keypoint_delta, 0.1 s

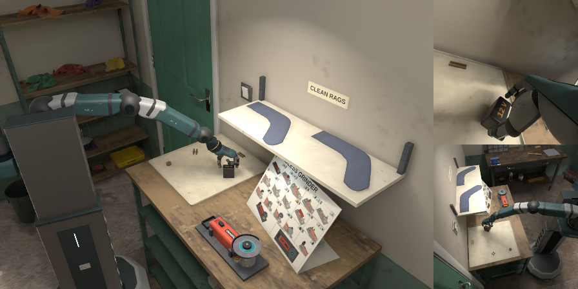R 34 1067 1482, 0 99 14, 100 0 -2, 46, tips 15 5 124, 15 88 125, 6 44 74. Base. Camera 1139, -1 54 84, 100 2 0

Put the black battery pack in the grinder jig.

R500510500496500500505500500t500500500i500500500m500500500 B500500500
